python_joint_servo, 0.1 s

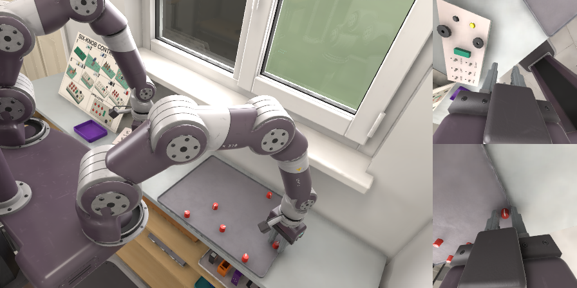R joints 37 48 30 74 0 28 -24, 413 -452 764, 0 0 -100, -23 -97 0, 29. L joints -24 15 39 105 0 21 -33, 353 59 861, 0 0 -100, -83 -55 0, 32. Torso joints 683. Base. Camera -137 -519 1507, 66 41 -63, 60 -79 13
right.servo_j([0.642, 0.830, 0.531, 1.293, 0.001, 0.482, -0.410])
right.gripper.move(0.029)
left.servo_j([-0.414, 0.256, 0.684, 1.833, 0.004, 0.370, -0.573])
left.gripper.move(0.032)
torso.move(0.683)
base.move(0.000, 0.000, 0.000)

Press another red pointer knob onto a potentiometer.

right.servo_j([0.642, 0.830, 0.531, 1.293, 0.001, 0.480, -0.408])
right.gripper.move(0.039)
left.servo_j([-0.413, 0.255, 0.684, 1.834, 0.003, 0.371, -0.574])
